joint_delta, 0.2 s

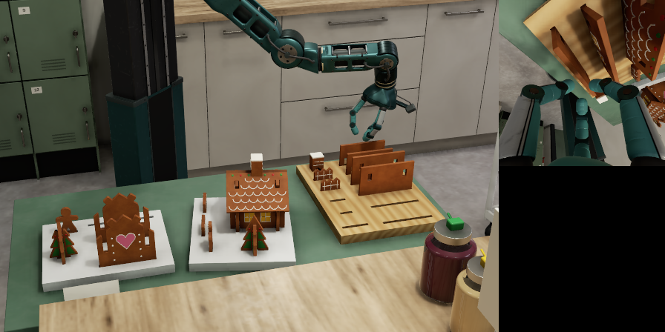R joints -27 41 54 19 -89 134, 493 224 118, -24 -33 -91, -18 -91 37, 26, tips 0 -21 153, 19 11 153, -19 11 152. Torso joints 811. Base. Camera 1235 -1546 1030, -47 74 -47, 84 53 -1

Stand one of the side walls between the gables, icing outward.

R502496494501510496499t500500500i500500499m500500500 B500500500
